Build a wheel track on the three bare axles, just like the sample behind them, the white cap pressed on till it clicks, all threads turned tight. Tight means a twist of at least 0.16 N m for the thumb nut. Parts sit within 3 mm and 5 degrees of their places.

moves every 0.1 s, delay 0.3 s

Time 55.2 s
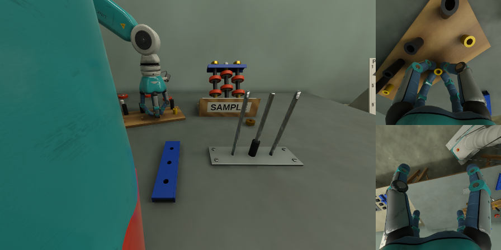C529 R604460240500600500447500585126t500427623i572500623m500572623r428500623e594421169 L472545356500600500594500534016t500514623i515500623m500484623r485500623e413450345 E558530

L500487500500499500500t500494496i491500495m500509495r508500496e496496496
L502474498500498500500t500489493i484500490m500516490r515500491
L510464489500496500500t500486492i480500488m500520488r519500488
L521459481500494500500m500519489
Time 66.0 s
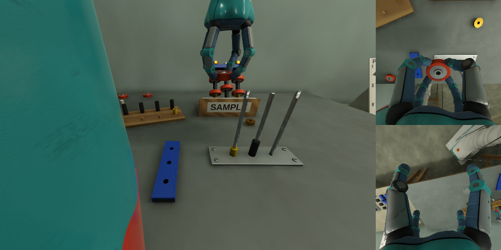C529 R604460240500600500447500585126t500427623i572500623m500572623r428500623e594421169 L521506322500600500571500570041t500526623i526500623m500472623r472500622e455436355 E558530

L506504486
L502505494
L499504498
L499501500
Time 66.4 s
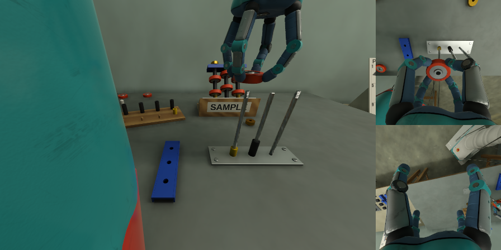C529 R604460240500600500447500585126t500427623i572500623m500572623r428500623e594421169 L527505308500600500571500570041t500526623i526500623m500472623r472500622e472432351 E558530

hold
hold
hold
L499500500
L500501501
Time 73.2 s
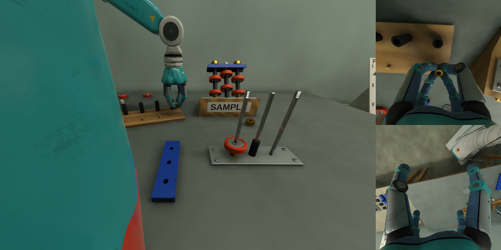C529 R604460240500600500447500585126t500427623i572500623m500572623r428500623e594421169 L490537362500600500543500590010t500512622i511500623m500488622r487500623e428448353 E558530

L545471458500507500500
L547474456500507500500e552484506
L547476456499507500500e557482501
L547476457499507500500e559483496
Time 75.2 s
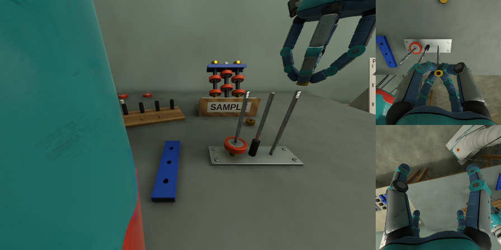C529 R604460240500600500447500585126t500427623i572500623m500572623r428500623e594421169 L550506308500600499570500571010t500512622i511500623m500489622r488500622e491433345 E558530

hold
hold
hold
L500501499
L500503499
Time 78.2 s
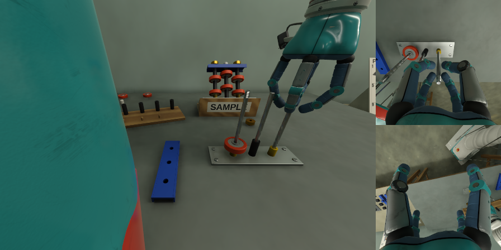C529 R604460240500600500447500585126t500427623i572500623m500572623r428500623e594421169 L550516308500600500570500571021t500518622i517500623m500483623r483500622e494440347 E558530

L467494535500496500500t500516500i516500500m500484500r484500500
L460504543500494501500
L457509547500494501500
L456511548500494500500r497500500
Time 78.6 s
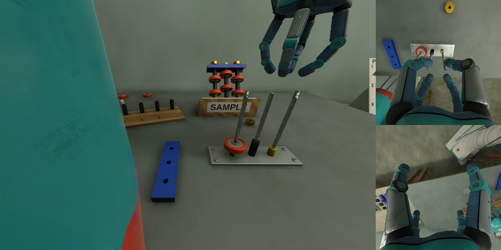C529 R604460240500600500447500585126t500427623i572500623m500572623r428500623e594421169 L544504315501600500568499573041t500528623i527500623m500473623r474500623e484432348 E558530

L455513547501494500500e444511507
L456513547501494500500e447510502
L457513547501495500500
L457513547500495500500
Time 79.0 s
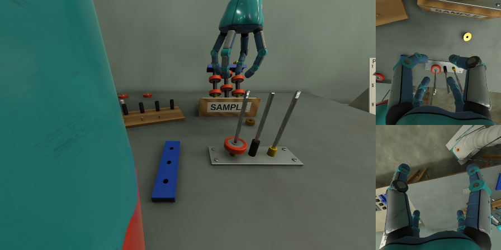C529 R604460240500600500447500585126t500427623i572500623m500572623r428500623e594421169 L526508335500600500561500579057t500536623i535500623m500465623r465500623e461437355 E558530

L457513548500494500500
L457513548501494500500
L457513547501494500500
L457513547501494500500
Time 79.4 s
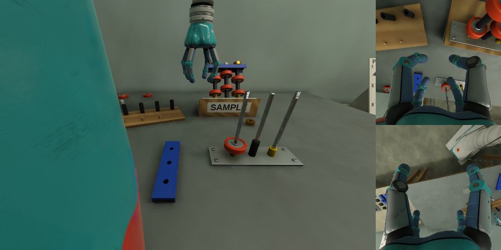C529 R604460240500600500447500585126t500427623i572500623m500572623r428500623e594421169 L507514356501600500554499584058t500536623i535500623m500465623r465500623e439442355 E558530

L457514548501494500500
L457514548501494500500
L457513547501494500500
L457513547501494501500
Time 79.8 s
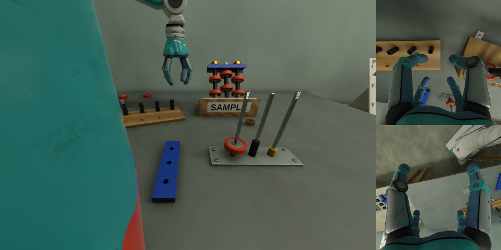C529 R604460240500600500447500585126t500427623i572500623m500572623r428500623e594421169 L489521376501600501547498588058t500536623i535500623m500465623r465500623e424446351 E558530

L457513547500494501500
L457513547500494500500
L457513547501494500500
L459512545501495500500e520507511
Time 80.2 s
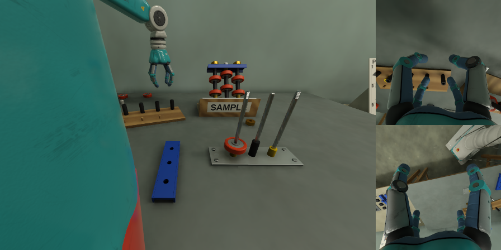C529 R604460240500600500447500585126t500427623i572500623m500572623r428500623e594421169 L470527397500600502538498592058t500536623i535500623m500465623r465500623e420448349 E558530

L463511541501496500500e525509513
L471507534502496500500
L479506523
L489502511501499500500
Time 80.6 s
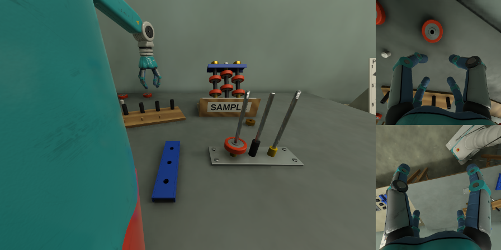C529 R604460240500600500447500585126t500427623i572500623m500572623r428500623e594421169 L454533414500600501531499595058t500536623i535500623m500465623r465500623e426451353 E558530

L496499503
hold
hold
L498508503500507500500
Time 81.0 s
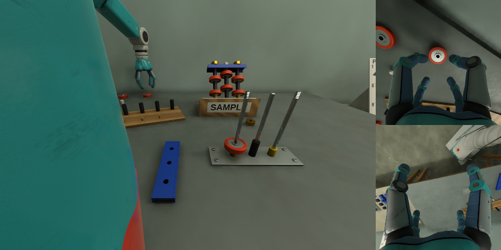C529 R604460240500600500447500585126t500427623i572500623m500572623r428500623e594421169 L445536425500600503528497596058t500536623i535500623m500465623r465500623e433455357 E558530

L495516506500515501500
L496521506500518501500
L498522503500516500500t500496500i496500500m500504500r504500500
L499520502500510500500i495500500m500505500r505500500
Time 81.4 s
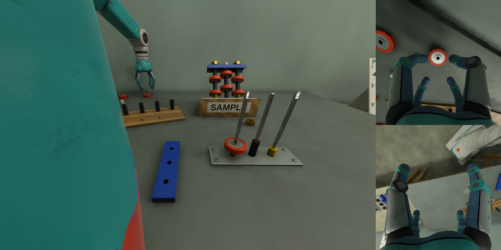C529 R604460240500600500447500585126t500427623i572500623m500572623r428500623e594421169 L444538426500600503535497594058t500536623i535500623m500465623r465500623e434456357 E558530

L500517502t500495500i495500500m500505500
L500510501t500495500i495500500m500505500r505500500
L500505501t500496500i495500500m500505500r505500500
Lt500496500i495500500m500505500r505500500
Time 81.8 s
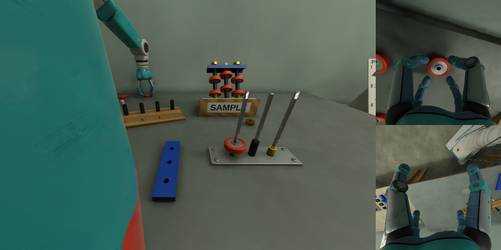C529 R604460240500600500447500585126t500427623i572500623m500572623r428500623e594421170 L443546428499600506551495586051t500532623i532500623m500468623r468500623e437462360 E558530

L500499499t500499500i498500500m500502500r501500500
L502488497t500494498i491500497m500509497r508500497
L506475492495501500500t500489496i483500494m500516494r516500494
L517464480496502500500t500486494i479500491m500521491r520500491
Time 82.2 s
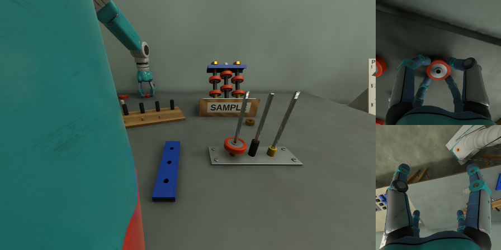C529 R604460240500600500447500585126t500427623i572500623m500572623r428500623e594421170 L443548428500600508551494586044t500529623i529500624m500471623r471500623e437463360 E558530

L527463466497503500500t500487495i480500492m500520492r519500493
L535470457498503500500r519500493
L541477453499503500500i481500492
L544481451499503500500m500519492
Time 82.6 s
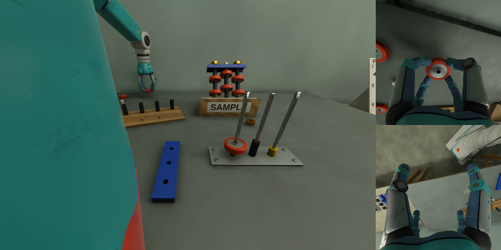C529 R604460240500600500447500585126t500427623i572500623m500572623r428500623e594421169 L449538422500600504553497585041t500527622i527500623m500473623r473500622e433456357 E558530

L544483449499503500500
L544484449499503500500
L544485449
L544485450500502499500
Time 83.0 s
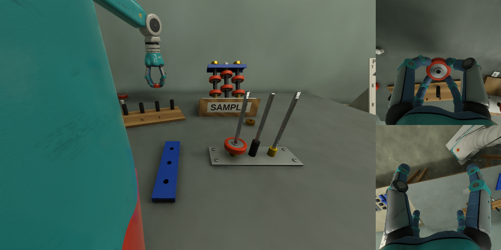C529 R604460240500600500447500585126t500427623i572500623m500572623r428500623e594421169 L466528402499600503556498582041t500527623i527500623m500473623r473500623e422449350 E558530

L544485450500503499500
L543484450499503500500
L544484450499503500500e528491509
L544485450499503500500
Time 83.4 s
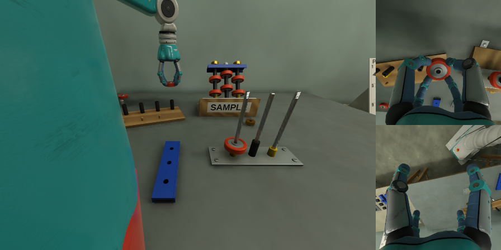C529 R604460240500600500447500585126t500427623i572500623m500572623r428500623e594421169 L485522380500600503560497580041t500527623i527500623m500473623r473500623e421447350 E558530

L544484450500503500500
L543485450499502500500
L543484450499502499500
L543484450500503500500
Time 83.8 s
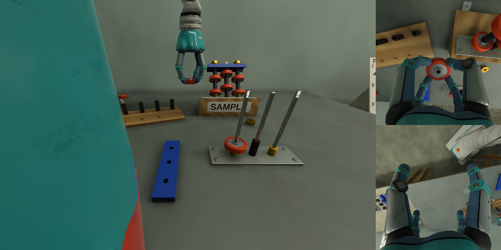C529 R604460240500600500447500585126t500427623i572500623m500572623r428500623e594421169 L505515359500600503563498577041t500527623i527500623m500473623r473500623e433443353 E558530

L544484450500503500500e557484496
L544485450500503499500e557483491
L543486450500503499500e557485486
L541488453
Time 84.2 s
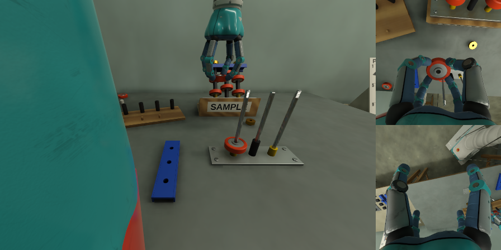C529 R604460240500600500447500585126t500427623i572500623m500572623r428500623e594420169 L524509337500600503566498575041t500527623i527500623m500473623r473500623e453438356 E558530

L538491457499502500500
L530497465499502500500
L521502475
L511505486500501499500
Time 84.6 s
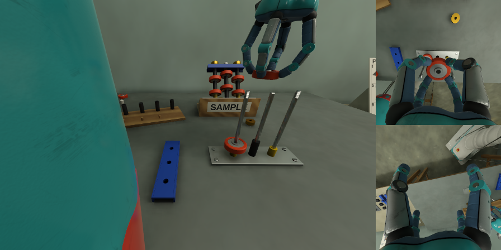C529 R604460240500600500447500585126t500427623i572500623m500572623r428500623e594421169 L540505319500600503569498573041t500527623i527500623m500473623r473500623e478432350 E558530

L504506494
L500504498
L499501500
hold
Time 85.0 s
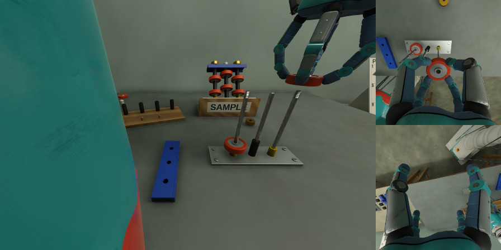C529 R604460240500600500447500585126t500427623i572500623m500572623r428500623e594421169 L550506307500600502570498571041t500527623i527500623m500473623r473500623e491432345 E558530

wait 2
L498499500
L498499501
L499501501
L499503500
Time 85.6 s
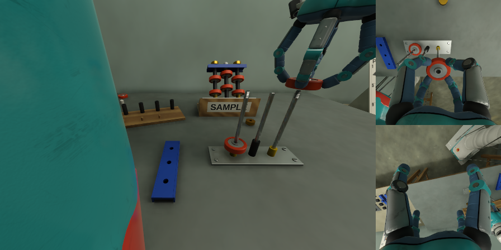C529 R604460240500600500447500585126t500427623i572500623m500572623r428500623e594421169 L550507307501600502571498571041t500527623i527500623m500473623r473500623e492433345 E558530

L499505499
L499504499
L499503499
hold
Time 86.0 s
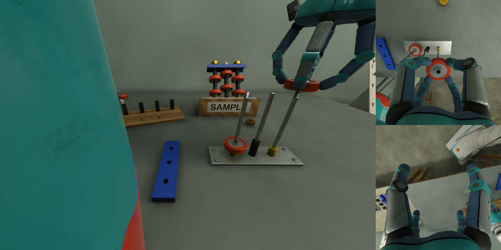C529 R604460240500600500447500585126t500427623i572500623m500572623r428500623e594421169 L550508308501600502571498571041t500527623i527500623m500473623r473500623e492434345 E558530

hold
L499500500
L499513500
L499527499
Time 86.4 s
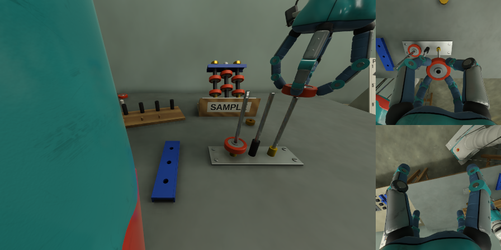C529 R604460240500600500447500585126t500427623i572500623m500572623r428500623e594421169 L550510308501600502571498571041t500527623i527500623m500473623r473500623e492434345 E558530

L499535499e511516501
L499535500t500490497i485500495m500515495r514500495e511515500
L499526499t500497499i495500499m500505499r505500499
L499516499t500501500i501500500m500499500r499500500
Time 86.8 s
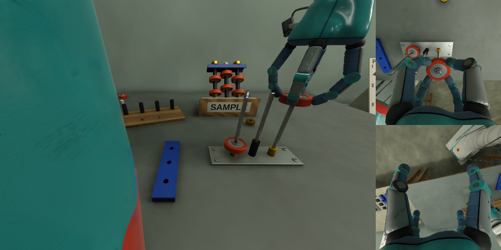C529 R604460240500600500447500585126t500427623i572500623m500572623r428500623e594421169 L550514308501600502571498571041t500527623i527500623m500473623r473500623e494437346 E558530

L499508500t500502500i502500500m500498500r498500500
L499501500t500503500i503500500m500497500r497500500
L499489500t500504500i504500500m500496500r496500500
L499477499t500505500i506500500m500495500r495500500
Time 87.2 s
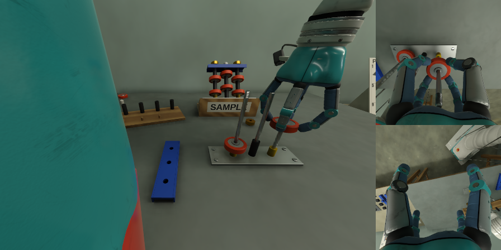C529 R604460240500600500447500585126t500427623i572500623m500572623r428500623e594421169 L550528308500600502571498571043t500528623i528500623m500472623r471500623e498443346 E558530

L499464499
L499455500m500497500
L497453502t500501500
L494459505t500496500i495500500m500505500r504500500
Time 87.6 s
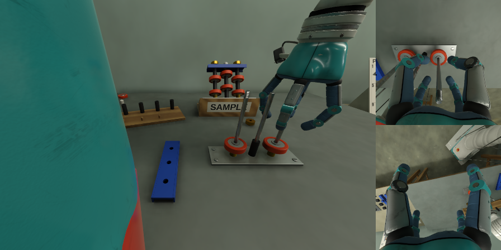C529 R604460240500600500447500585126t500427623i572500623m500572623r428500623e594421169 L550525308501600502570498571052t500533623i533500623m500467623r467500623e497441346 E558530

L484472515t500489500i488500500m500512500r512500500
L473487526t500489500i488500500m500512500r512500500e464495513
L463500536499500501500t500489500i488500500m500511500r512500500e455502517
L458508541t500497499i494500498m500506498r506500498e449508518
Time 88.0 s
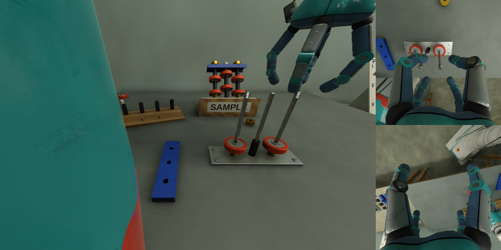C529 R604460240500600500447500585126t500427623i572500623m500572623r428500623e594421169 L549508308501600502570498571056t500535623i535500623m500465623r465500623e490433346 E558530

L457514542t500498500i496500500m500503500r503500500e446513517
L457516542t500498499i495500498m500505498r504500498e446513512
L457517542500500500500t500492498i489500496m500511496r511500496
L457517541t500499500i499500500m500501500r501500500
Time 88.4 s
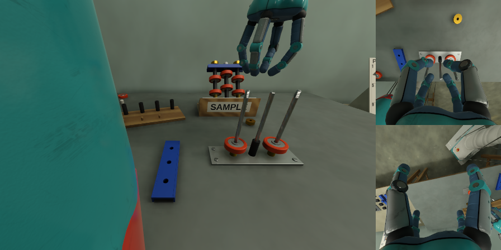C529 R604460240500600500447500585126t500427623i572500623m500572623r428500623e594421169 L535505323500600501570499571029t500522623i521500623m500479623r479500623e471433352 E558530

L457517541t500496499i494500498m500506498r506500498
L457517542500500500500t500503501i504500502m500496502r495500502
L458517542499500500500t500501501i504500502m500496502r496500502
L458517541i505500502
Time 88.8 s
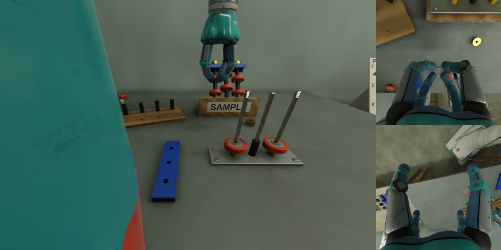C529 R604460240500600500447500585126t500427623i572500623m500572623r428500623e594421169 L517513341500600501570499571018t500517622i514500621m500486621r485500621e448440356 E558530

L460517539
L464515536
L471511529
L478508521
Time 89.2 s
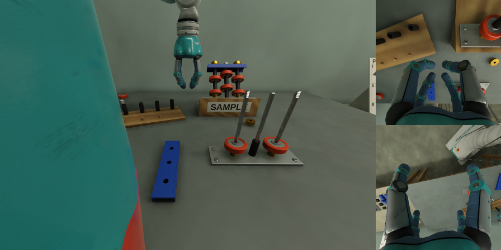C529 R604460240500600500447500585126t500427623i572500623m500572623r428500623e594421169 L498521359500600500570500571023t500519623i518500623m500482623r481500623e429445353 E558530

L488504511
L495501503
hold
hold
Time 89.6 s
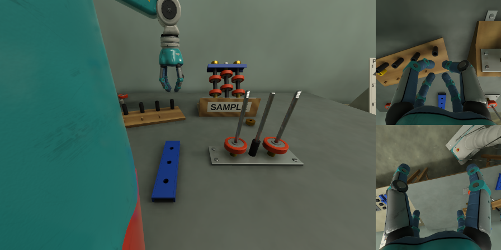C529 R604460240500600500447500585126t500427623i572500623m500572623r428500623e594421169 L487526371500600500570500571024t500519623i519500623m500481623r481500623e421447350 E558530

hold
hold
L501498499
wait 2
L500499500
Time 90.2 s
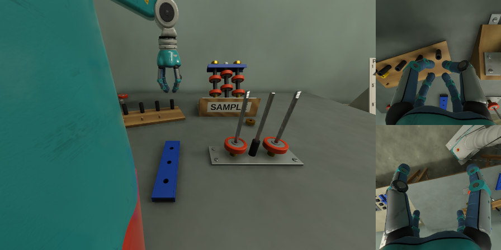C529 R604460240500600500447500585126t500427623i572500623m500572623r428500623e594421169 L484527373500600500570500571024t500519623i519500623m500481623r481500623e421447349 E558530

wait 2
L499506503
L498514506
L499522506
L499526503t500497500i496500500m500504500r504500500
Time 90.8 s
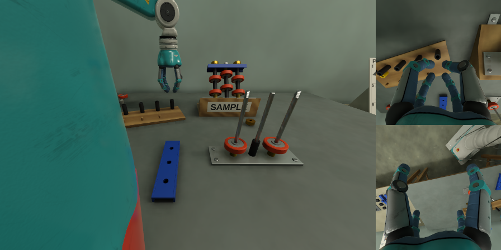C529 R604460240500600500447500585126t500427623i572500623m500572623r428500623e594421169 L485527373500600500570500571024t500519623i519500623m500481623r481500623e421447350 E558530

L499523500t500496500i495500500m500505500
L499517499500500500500t500496500m500505500r505500500
L499509500t500496500i495500500m500505500r505500500
L500502500t500496500i495500500m500505500r505500500
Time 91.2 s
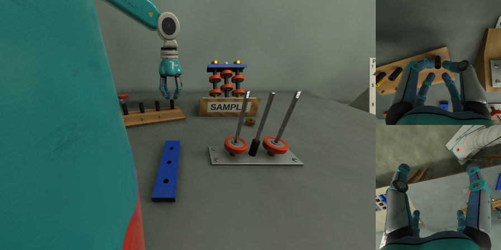C529 R604460240500600500447500585126t500427623i572500623m500572623r428500623e594421169 L485536375500600500570500571023t500518623i518500623m500482623r481500623e425449352 E558530

Lt500496500i495500500m500505500r505500500
L500496499t500499499i496500498m500504498r503500498
L500485499t500494496i489500493m500511493r510500494
L502473496t500489493i482500489m500518489r517500489
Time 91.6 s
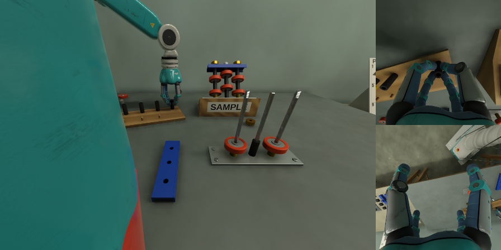C529 R604460240500600500447500585126t500427623i572500623m500572623r428500623e594421169 L485541375500600500570500571013t500513623i513500624m500487624r487500623e427450353 E558530

L508462485t500487492i481500488m500519488r519500488
L516457473t500488493i482500489m500518489r518500489
L524460461
L530466453t500489494
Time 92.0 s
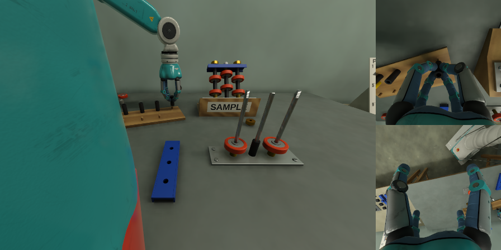C529 R604460240500600500447500585126t500427623i572500623m500572623r428500623e594421169 L485537375500600500570500571010t500512622i512500623m500489623r488500623e425449352 E558530

L532471449e524489507
L533473448e531486508
L533474447e538484507
L533476447
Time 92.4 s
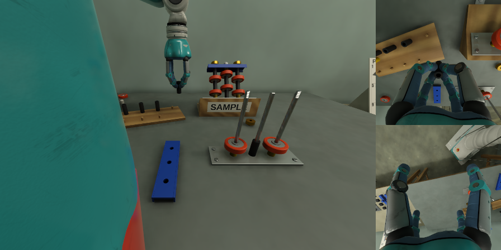C529 R604460240500600500447500585126t500427623i572500623m500572623r428500623e594421169 L495519359500600500570500571009t500512622i511500622m500489623r488500622e425446351 E558530

L533476447
L533477447
L531479449e552479494
L528483454e549480490
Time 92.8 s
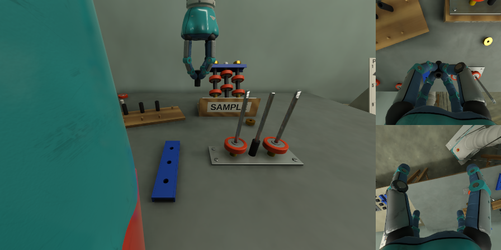C529 R604460240500600500447500585126t500427623i572500623m500572623r428500623e594421169 L509509337500600501571500571009t500512622i511500622m500489623r488500622e441439354 E558530

L522491463e541486490
L516498473
L509503485
L504505494
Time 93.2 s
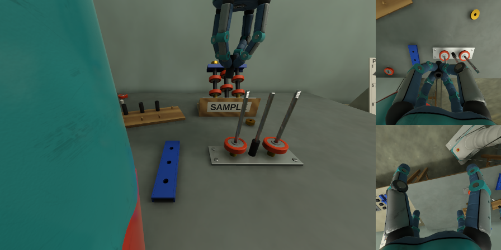C529 R604460240500600500447500585126t500427623i572500623m500572623r428500623e594421169 L523500315500600500571500571009t500512622i511500622m500489623r488500622e463431352 E558530

L500504498
hold
L499499500
hold
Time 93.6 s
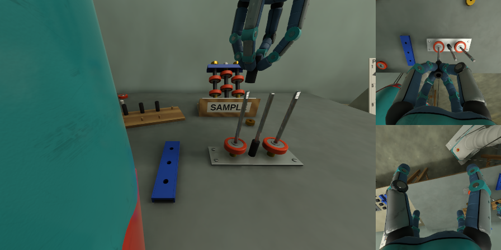C529 R604460240500600500447500585126t500427623i572500623m500572623r428500623e594421169 L528502308500600500570500571009t500512622i511500622m500489623r488500622e472429350 E558530

hold
hold
hold
L499499500
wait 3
L499499499
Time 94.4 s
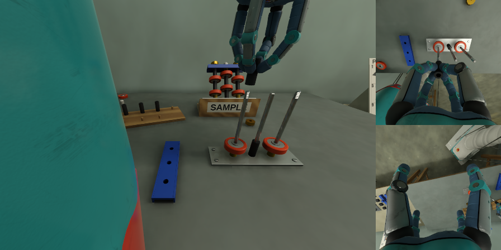C529 R604460240500600500447500585126t500427623i572500623m500572623r428500623e594421169 L528502308500600500570500571009t500512622i511500622m500489623r488500622e472430350 E558530

L498501499
L498503499
L499504500
L499504500
L499504499
L500504499
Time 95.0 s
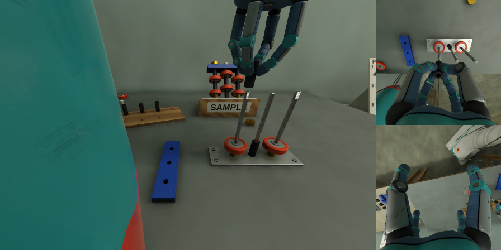C529 R604460240500600500447500585126t500427623i572500623m500572623r428500623e594421169 L527503308500600500570500571009t500512622i511500622m500489623r488500622e472430351 E558530

L500504499
L499503500
hold
hold
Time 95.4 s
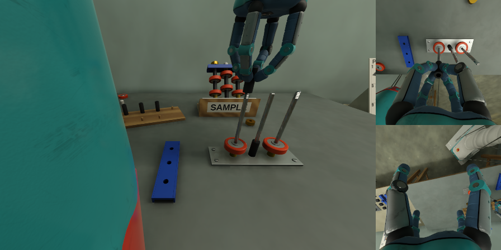C529 R604460240500600500447500585126t500427623i572500623m500572623r428500623e594421169 L528506308500600500571500571009t500512622i511500622m500489623r488500622e473431351 E558530

hold
L499517499i482501489r517501490
L499535499
L499544500e517517503
